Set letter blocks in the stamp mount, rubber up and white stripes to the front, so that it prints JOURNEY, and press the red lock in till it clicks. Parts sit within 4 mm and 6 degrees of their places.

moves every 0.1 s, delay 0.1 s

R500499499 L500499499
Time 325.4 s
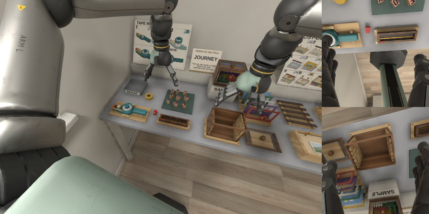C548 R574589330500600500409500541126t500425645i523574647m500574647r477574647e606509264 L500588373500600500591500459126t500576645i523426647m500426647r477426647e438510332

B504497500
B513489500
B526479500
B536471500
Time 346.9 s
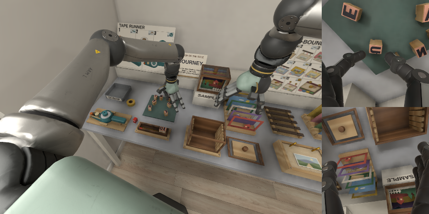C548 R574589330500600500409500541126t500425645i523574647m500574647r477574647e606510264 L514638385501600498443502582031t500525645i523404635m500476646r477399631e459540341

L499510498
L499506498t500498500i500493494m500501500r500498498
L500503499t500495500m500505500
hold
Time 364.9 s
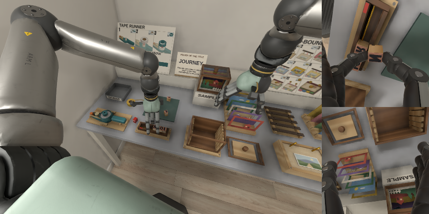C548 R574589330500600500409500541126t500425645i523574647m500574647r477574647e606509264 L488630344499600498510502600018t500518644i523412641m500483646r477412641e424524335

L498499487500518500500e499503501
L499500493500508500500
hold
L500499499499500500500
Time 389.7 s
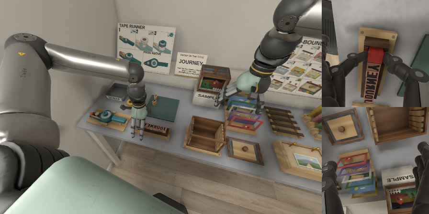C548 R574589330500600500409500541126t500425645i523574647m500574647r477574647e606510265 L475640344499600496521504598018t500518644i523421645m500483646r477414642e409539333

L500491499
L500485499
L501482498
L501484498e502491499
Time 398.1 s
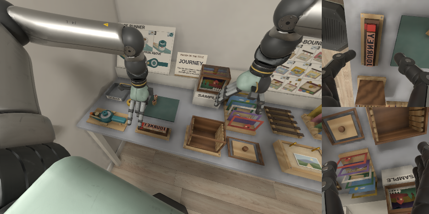C548 R574589330500600500409500541126t500425645i523574647m500574647r477574647e605509265 L480608348500600500526500597070t500544645i523397629m500457647r477398630e412517328

Lt500513500m500488500
Lt500514500m500488500
Lm500488500
Lt500513500m500488500
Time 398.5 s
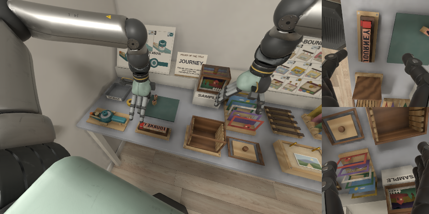C548 R574589330500600500409500541126t500425645i523574647m500574647r477574647e606509264 L481606349500600500526500597099t500559645i523397629m500442647r477398630e412517328

Lt500511500m500488500
Lt500513500m500490500
Lt500508500m500494500
hold
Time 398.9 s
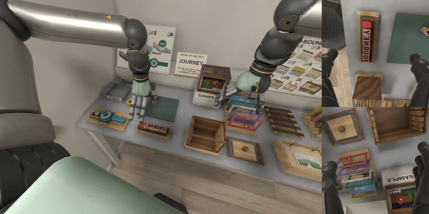C548 R574589330500600500409500541126t500425645i523574647m500574647r477574647e606509264 L481606349500600500526500597126t500573645i523397629m500427647r477398630e412517328

Lt500502500
hold
hold
hold
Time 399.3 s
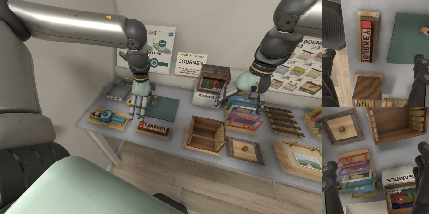C548 R574589330500600500409500541126t500425645i523574647m500574647r477574647e606509264 L481606349500600500526500597126t500576645i523397629m500426647r477398630e412517328

hold
hold
hold
hold
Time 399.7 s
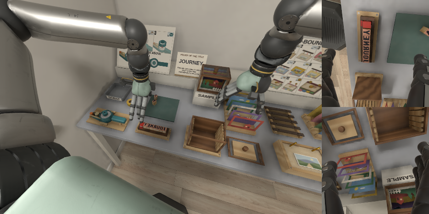C548 R574589330500600500409500541126t500425645i523574647m500574647r477574647e606509264 L481606349500600500526500597126t500576645i523397629m500426647r477398630e412517328

done
